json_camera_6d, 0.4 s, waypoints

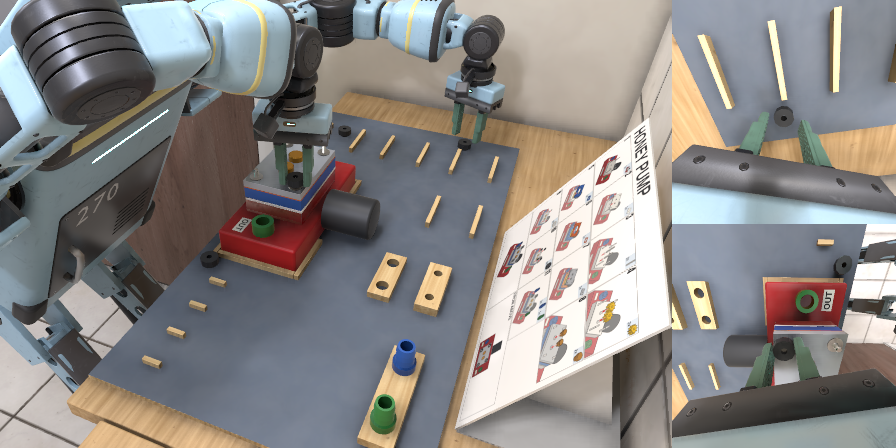R -65 -76 872, -1 78 62, -99 -10 10, 28. L 284 -198 1186, -1 78 62, -71 -44 54, 42. Base. Camera 626, 1 -78 -62
{"right": {"position": [-0.065, -0.076, 0.872], "rotation": [-0.142, 0.616, -0.775, -0.990, -0.097, 0.104], "gripper": 0.028}, "left": {"position": [0.284, -0.198, 1.186], "rotation": [-0.700, 0.438, -0.565, -0.714, -0.443, 0.542], "gripper": 0.042}, "base": [0.000, 0.000, 0.000]}

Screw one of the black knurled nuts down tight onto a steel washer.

{"right": {"position": [-0.065, -0.076, 0.872], "rotation": [0.034, 0.623, -0.781, -0.999, 0.012, -0.033], "gripper": 0.043}, "left": {"position": [0.284, -0.198, 1.186], "rotation": [-0.700, 0.438, -0.565, -0.714, -0.442, 0.542], "gripper": 0.042}, "base": [0.000, 0.000, 0.000]}
